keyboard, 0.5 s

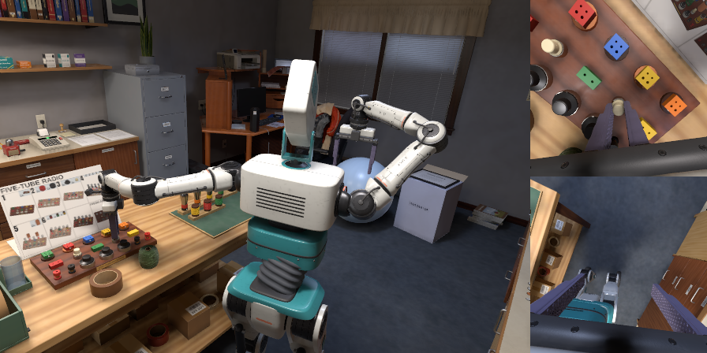R 376 478 1333, 0 100 0, 92 0 -40, 128. L -594 818 1298, 0 100 0, -21 0 98, 21. Base. Camera 884, 2 37 93, 100 -5 0

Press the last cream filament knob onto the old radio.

L> f14 x21
